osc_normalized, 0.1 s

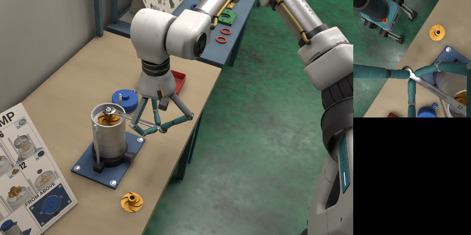R 459 -105 948, -12 0 -99, 99 -1 -12, 10, tips 0 -11 166, 11 6 167, -10 5 167. Base. Camera 328 430 1573, 12 -69 -71, -95 -29 12

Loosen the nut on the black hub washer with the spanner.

[0.009, -0.063, 0.000, 0.001, 0.002, 0.118, 1.00, 0.000, 0.000, 0.000, 0.000, 0.000, 0.000, 0.000, 0.000, 0.000, 0.000, 0.000, 0.000]
